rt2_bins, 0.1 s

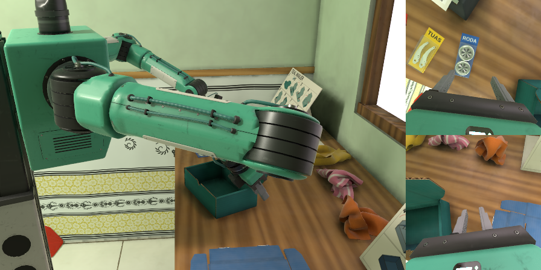R 514 -218 130, 54 3 -84, 7 -100 1, 28. L 576 298 93, 20 1 -98, -7 -100 -2, 88. Base. Camera 16 -983 674, 36 85 -38, 92 -40 -1

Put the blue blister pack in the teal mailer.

0 128 128 128 128 128 128 191 139 135 125 128 140 124 52 128 128 128
